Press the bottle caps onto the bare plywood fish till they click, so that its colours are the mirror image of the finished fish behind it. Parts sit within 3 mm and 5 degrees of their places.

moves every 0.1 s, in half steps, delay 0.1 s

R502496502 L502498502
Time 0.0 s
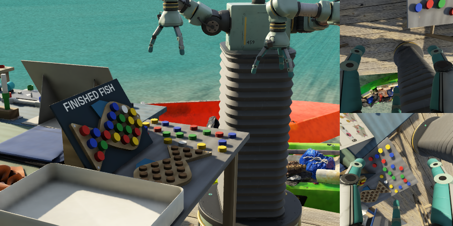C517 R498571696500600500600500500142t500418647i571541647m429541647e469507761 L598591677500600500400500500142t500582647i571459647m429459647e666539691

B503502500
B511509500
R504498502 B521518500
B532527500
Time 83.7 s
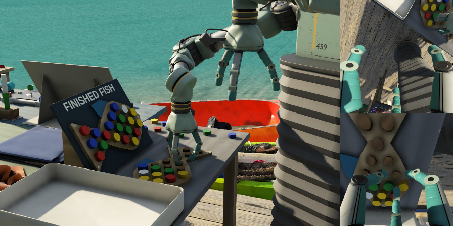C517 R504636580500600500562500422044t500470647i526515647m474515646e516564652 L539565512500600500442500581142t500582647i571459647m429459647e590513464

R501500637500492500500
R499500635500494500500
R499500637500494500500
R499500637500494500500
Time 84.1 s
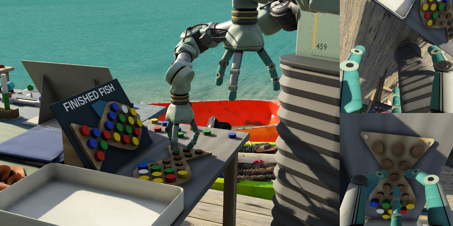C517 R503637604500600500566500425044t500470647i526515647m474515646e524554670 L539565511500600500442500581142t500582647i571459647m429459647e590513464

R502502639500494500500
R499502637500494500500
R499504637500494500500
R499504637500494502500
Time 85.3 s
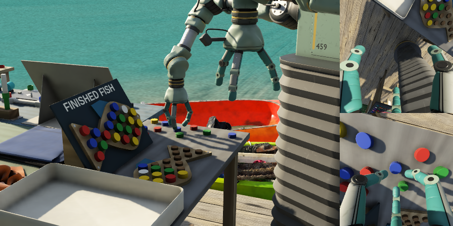C517 R502641671500600500573500432044t500470647i526515647m474515646e539523689 L539565512500600500442500581142t500582647i571459647m429459647e590513464

hold
hold
hold
R506512499t500504500i496498500m503498500
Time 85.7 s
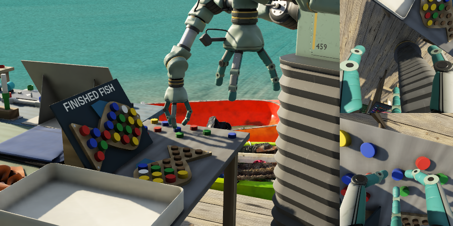C517 R502641673500600500574500432044t500470647i526515647m474515646e539523689 L539565511500600500442500581142t500582647i571459647m429459647e590513464

R508526499502502500500t500505500i495497500m504498500
R508528499t500505500i495497500m504498500
R506518499t500505500i495497500m504498500
Rt500505500i495497500m504498500
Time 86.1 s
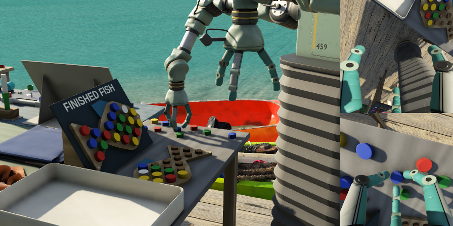C517 R502645673500600500573500432034t500475647i522512647m478513646e538527688 L539565511500600500442500581142t500582647i571459647m429459647e590513464

Rt500505500i495497500m504498500
Rt500505500i495497500m504498500
R502492500t500501500i498499499m501499500
R502472500t500509496i487493493m512493494
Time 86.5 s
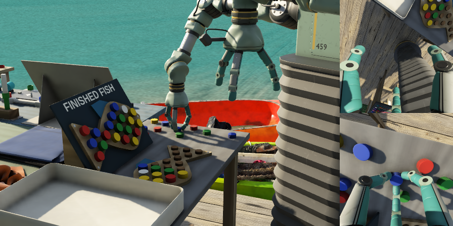C517 R502646673500600501573500432026t500480647i518510648m481511647e538527688 L539565511500600500442500581142t500582647i571459647m429459647e590513464

R501452492t500518490i477486485m523487486e513476509
R495448458500490500500t500524486i471483479m530483479
R489462419500478500500
R483478383500468500500m528483481
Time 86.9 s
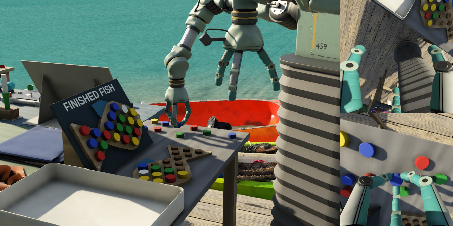C517 R502639670500600500575500434023t500482646i516510646m482511646e539524689 L539565512500600500442500581142t500582647i571459647m429459647e590513464

R479486368500464500500t500522488
R476490360500462500500
R474490360498462500500
R474492360498462500500
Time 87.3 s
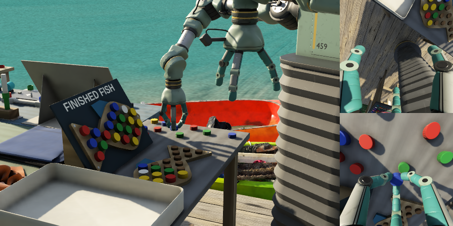C517 R498637647500600501587500451023t500482646i516510646m482511646e534534685 L539565511500600500442500581142t500582647i571459647m429459647e590513464

R474492362500462500500
R474494360500460502500
R472496360500462502500
R470496360500462500500
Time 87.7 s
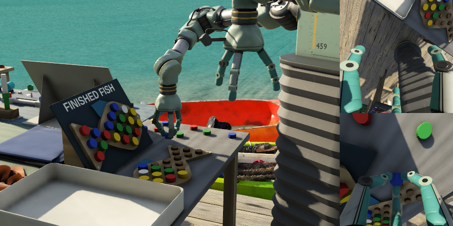C517 R493636623500600500596500473023t500482646i516510646m482511646e526548675 L539565512500600500442500581142t500582647i571459647m429459647e590513464

R470498360500462500500
R470500362500462500500
R471502364500462502500
R472504376500466502500
